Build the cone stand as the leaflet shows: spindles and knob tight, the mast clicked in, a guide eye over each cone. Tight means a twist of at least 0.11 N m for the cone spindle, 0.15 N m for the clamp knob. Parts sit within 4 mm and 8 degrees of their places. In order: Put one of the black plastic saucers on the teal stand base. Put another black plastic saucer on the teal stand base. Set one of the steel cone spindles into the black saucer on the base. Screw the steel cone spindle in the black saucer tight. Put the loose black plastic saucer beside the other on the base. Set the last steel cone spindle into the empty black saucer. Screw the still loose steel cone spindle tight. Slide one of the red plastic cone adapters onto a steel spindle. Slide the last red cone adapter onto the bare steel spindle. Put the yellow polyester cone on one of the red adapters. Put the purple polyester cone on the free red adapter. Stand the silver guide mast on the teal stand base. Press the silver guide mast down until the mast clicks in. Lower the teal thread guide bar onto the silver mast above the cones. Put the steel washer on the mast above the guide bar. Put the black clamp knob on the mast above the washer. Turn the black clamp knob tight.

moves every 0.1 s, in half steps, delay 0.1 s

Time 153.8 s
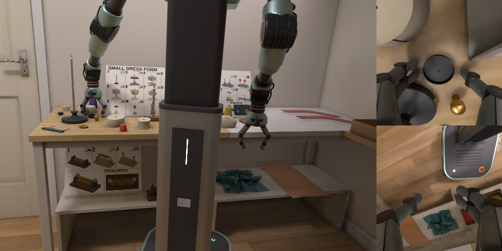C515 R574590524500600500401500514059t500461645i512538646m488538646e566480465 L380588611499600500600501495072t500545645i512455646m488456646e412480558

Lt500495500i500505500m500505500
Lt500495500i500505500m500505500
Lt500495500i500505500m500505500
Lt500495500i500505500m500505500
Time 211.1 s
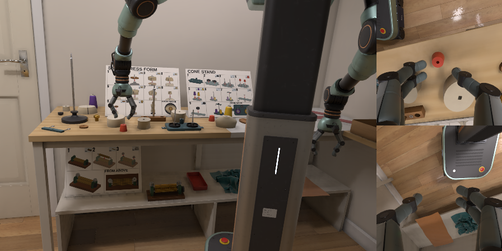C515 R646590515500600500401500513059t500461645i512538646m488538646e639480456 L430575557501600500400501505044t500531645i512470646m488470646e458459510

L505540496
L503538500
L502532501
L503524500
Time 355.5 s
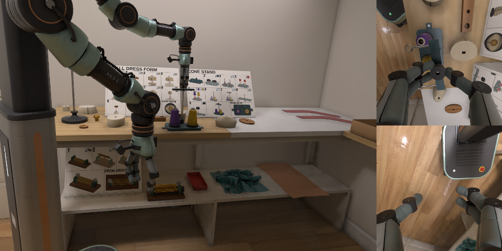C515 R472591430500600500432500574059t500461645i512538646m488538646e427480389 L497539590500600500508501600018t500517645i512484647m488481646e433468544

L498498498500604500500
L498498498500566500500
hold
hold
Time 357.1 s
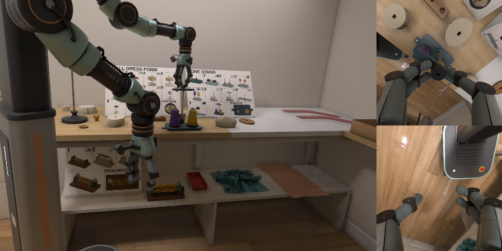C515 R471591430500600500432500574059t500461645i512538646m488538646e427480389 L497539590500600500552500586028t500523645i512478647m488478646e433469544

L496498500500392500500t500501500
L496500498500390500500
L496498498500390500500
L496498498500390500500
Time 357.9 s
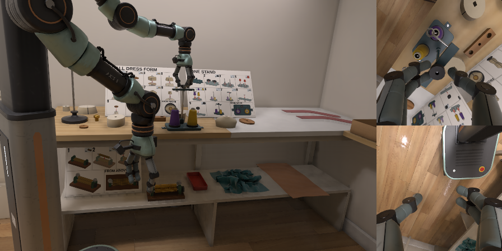C515 R471591430500600500432500574059t500461645i512538646m488538646e427480389 L497539590500600500411500545029t500524645i512478647m488478646e433470543

L498498496500392500500
L498498496500392500500
L498498498500390500500
L500498498500388500500
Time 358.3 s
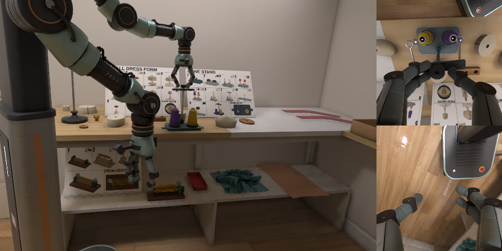C515 R471591430500600500432500574059t500461645i512538646m488538646e427480389 L496539589500600500406500466029t500524645i512478647m488478646e433470543

L500498498500390500500
L500498498500392500500
L500498498500390500500
L500496498500390500500
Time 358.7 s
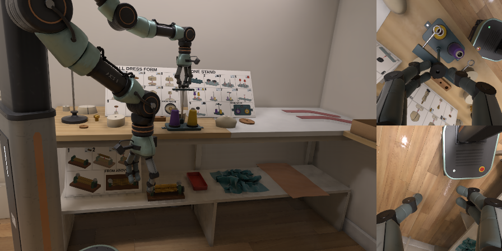C515 R471591430500600500432500574059t500461645i512538646m488538646e427480389 L497539589500600500462500407029t500524645i512478647m488478646e433469543

L500496498500392500500
L500498500500390500500
L500498500500390500500
L500498500502388500500t500498500i500502500m500501500
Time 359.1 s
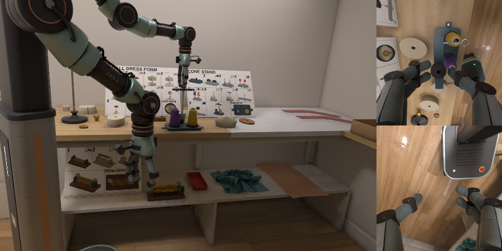C515 R471591430500600500432500574059t500461645i512538646m488538646e427480389 L497539589500600500542500409029t500524645i512478647m488478646e433469543

L498498500502388500500t500495498i500505498m500504499
L498498500500390500500t500498500i500502500m500501500
L498498500500390500500t500501500i500499500
L498498502500390500500t500502501
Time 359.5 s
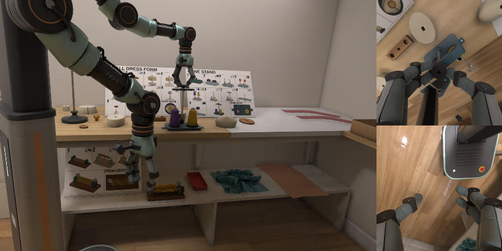C515 R471591430500600500432500574059t500461645i512538646m488538646e427480389 L498539589500600500595500469025t500522645i512480646m488480646e434468543

L496498502500388500500
L498498502500414500500t500496500i500505500m500504500
L498498500500458500500i500505500
L498498498t500495500m500504500
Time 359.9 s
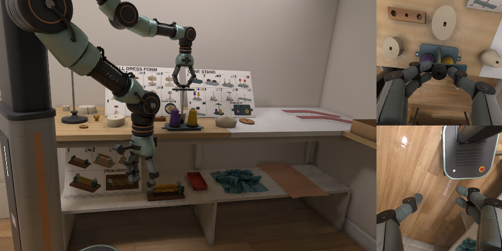C515 R471591430500600500432500574059t500461645i512538646m488538646e427480389 L497539590500600500593500537024t500521645i512481647m488480646e434468544

Lt500501500i500505500m500501500
L498498498500500500500t500498499i500502499
Lt500493497i500504498m500504498
Lt500489497i500506498m500507498
Lt500492497i500505498m500505498
L498498498502524500500
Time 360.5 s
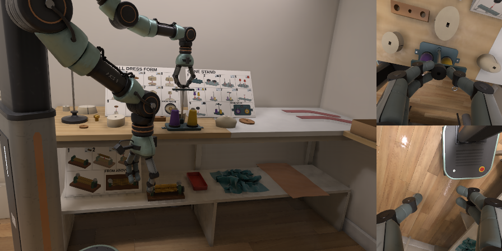C515 R471591430500600500432500574059t500461645i512538646m488538646e427480389 L497539590500600500592501539020t500520645i512483646m488482646e434468544

L498498496500568500500t500493498
L498498496500600500500
L498498496500608498500t500492498
L496498496500608498500t500491497i500506498m500505499
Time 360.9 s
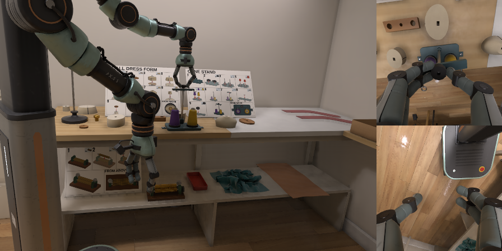C515 R471591430500600500432500574059t500461645i512538646m488538646e427480389 L498539590500600500599500486020t500520645i512483646m488483646e434469543

L496498496500612500500t500490497i500507498m500506499
L494498496500610502500t500490496m500506498
L494498496500610500500t500489496i500508498m500507498
L494498496500608500500
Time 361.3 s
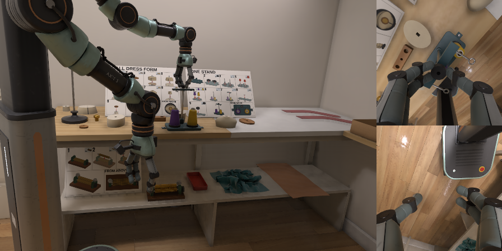C515 R472591430500600500432500574059t500461645i512538646m488538646e427480389 L498539589500600500556500417019t500519645i512483646m488483646e433469543

L492498498500610500500
L492498498500608500500
L492498498500610500500
L494498498500608502500
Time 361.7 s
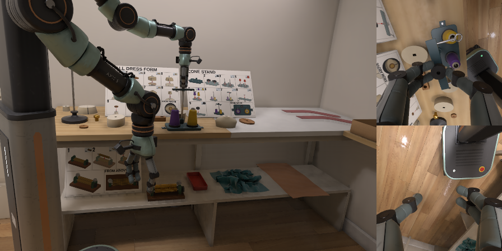C515 R472591430500600500432500574059t500461645i512538646m488538646e427480389 L497539589501600500477500403019t500519645i512483647m488483646e433470543

L492498500500610502500
L492498500500608500500
L494498500500612500500
L494498502500610500500t500491497i500510497
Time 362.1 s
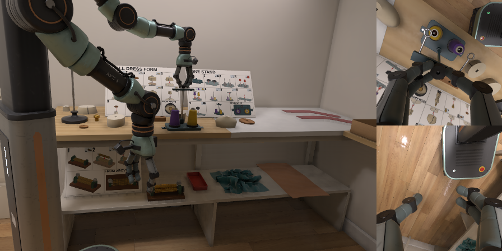C515 R472591430500600500432500574059t500461645i512538646m488538646e427480389 L497539589501600500413501450019t500518645i512483647m488483646e433470543

L494498502500612502500
L494498502500612502500
L496498502500610500500
L496498502500608500500
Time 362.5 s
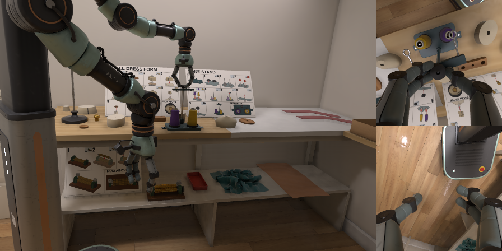C515 R472591430500600500432500574059t500461645i512538646m488538646e427480389 L497539590500600500405500531019t500518645i512483647m488483646e433469543

L496498502500610500500
L496498502500610500500
L498498502500612500500
L498498502502610500500
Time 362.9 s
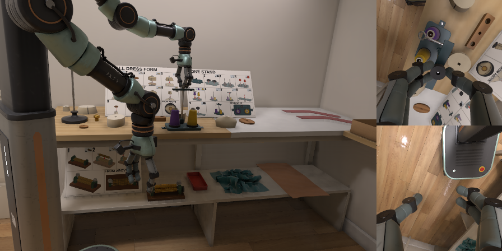C515 R472591430500600500432500574059t500461645i512538646m488538646e427480389 L497539590500600499459501591018t500518645i512483647m488483646e433469544

L498498500502608500500
L498498500500610500500
L498498500500610500500
L498498500500584500500
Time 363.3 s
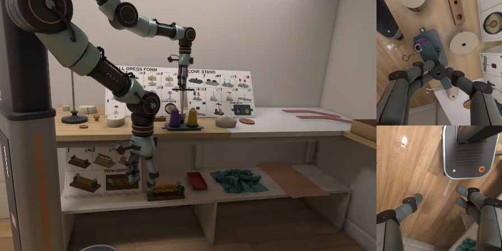C515 R472591430500600500432500574059t500461645i512538646m488538646e427480389 L497539590500600500539500592018t500519645i512484647m488483646e434468544

L498498498500540500500
L498498498500512500500
hold
hold
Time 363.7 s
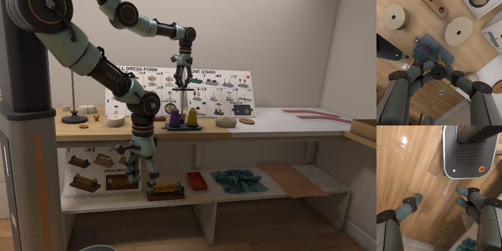C515 R471591430500600500432500574059t500461645i512538646m488538646e427480389 L497539590499600500563501577020t500520645i512483647m488483646e434468544

Lt500495498i500504498m500503499
Lt500501500i500501500m500501500
Lt500501500i500498500m500498500
Lt500502500i500497500m500497500
Lt500503500i500496500m500496500
Lm500497500
hold
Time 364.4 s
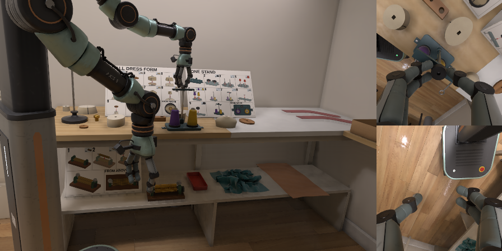C515 R471591430500600500432500574059t500461645i512538646m488538646e427480389 L497539590499600500563501577027t500523645i512480647m488479646e434468544

Li500497500
L496498500500476500500i500498500m500499500
L496498500500432500500
L496498500502400500500
L496498498502390500500
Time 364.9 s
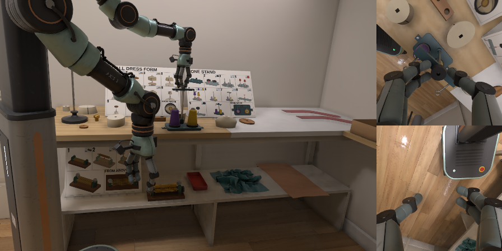C515 R471591430500600500432500574059t500461645i512538646m488538646e427480389 L497539590500600500535500594029t500523645i512478647m488478646e434468544

L496498498500388500500
L496498498500390500500
L496496498500390500500
L496498496500392498500
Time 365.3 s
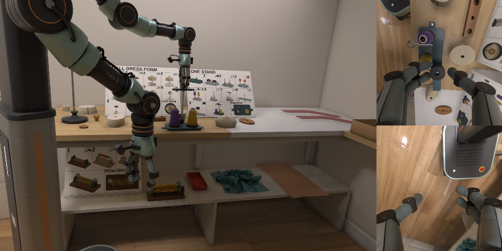C515 R471591430500600500432500574059t500461645i512538646m488538646e427480389 L497539590499600500454500589029t500523645i512478647m488478647e433469544

L498498498500390498500
L498498498500392500500
L498498498500390500500
L498498496500388500500
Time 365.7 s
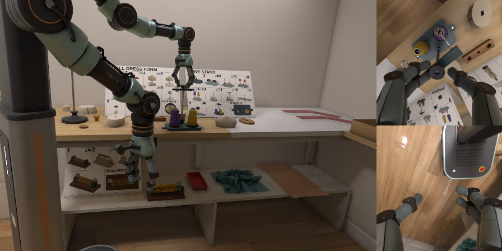C515 R471591430500600500432500574059t500461645i512538646m488538646e427480389 L496539590500600500404500527029t500523645i512478647m488478647e433470543

L498498496500390500500
L500498496500390500500
L500498496500392500500
L500496498500392500500
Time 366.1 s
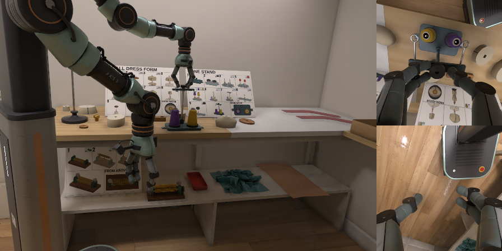C515 R471591430500600500432500574059t500461645i512538646m488538646e427480389 L497539589500600500415500447029t500523645i512478647m488478647e433470543

L500498498500390500500
L500498498500390498500
L500498498500388498500
L498498500500392500500
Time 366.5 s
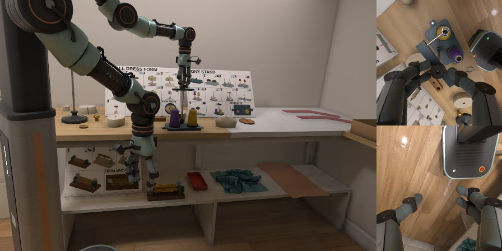C515 R471591430500600500432500574059t500461645i512538646m488538646e427480389 L497539589500600500481500402029t500523645i512478647m488478647e433470543

L500498500500388500500
L500498500500390500500
L500498500500390500500t500499500i500501500m500501500
L500496500500390500500
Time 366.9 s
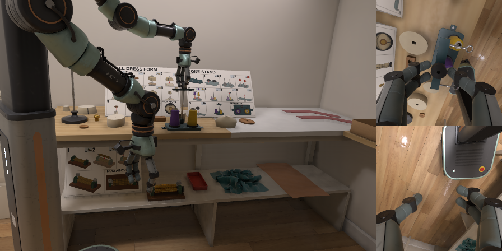C515 R471591430500600500432500574059t500461645i512538646m488538646e427480389 L497539589500600500560500420029t500523645i512478647m488478647e433469543

L498498500500392500500
L498498500500390500500
L498498502500390500500
L498498502500388500500
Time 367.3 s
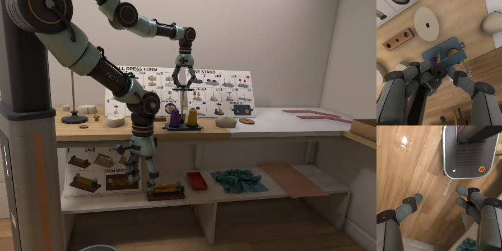C515 R471591430500600500432500574059t500461645i512538646m488538646e427480389 L498539590500600500599500490027t500522645i512478647m488478646e434468544

L496498500500414500500t500495500i500506500m500505500
L498498500500458500500
Lt500495500m500505500
Lt500501500i500506500m500501500
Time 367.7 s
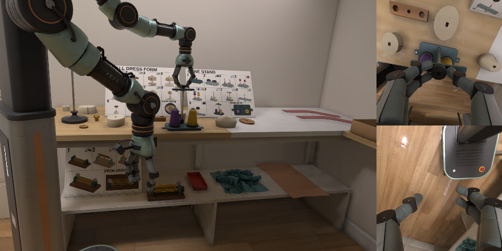C515 R471591430500600500432500574059t500461645i512538646m488538646e427480389 L498539590500600500592500538021t500520646i512482647m488481647e434468544

L496498498500500500500t500497499i500503499m500502499
Lt500492497i500505498m500506498
Lt500487495i500507496m500508497
Lt500491497i500505498m500505498
